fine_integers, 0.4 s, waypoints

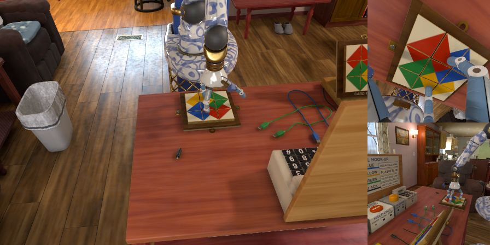R 403 26 825, -2 1 -100, -4 -100 0, 126, tips 0 -112 126, 44 25 147, -44 25 147. Base. Camera 1126 -129 1426, -72 4 -69, 10 99 -4
40285,2581,82503,-31356,591,281,12618,0,-11175,12645,4411,2499,14661,-4410,2526,14723,0,0,0

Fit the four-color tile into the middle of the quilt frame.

40247,2649,85893,-31355,590,281,12608,0,-11122,12652,4457,2551,14735,-4402,2520,14624,-4,-9,0
